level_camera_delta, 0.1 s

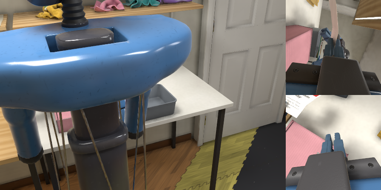R -312 668 1341, -67 64 37, 48 0 88, 9. L -445 640 1291, 81 1 59, -2 -100 5, 4. Base. Camera 1584, -1 48 88, 100 3 0

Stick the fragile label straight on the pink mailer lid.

R500500500500500500501 L514500472501502501497 B500500500
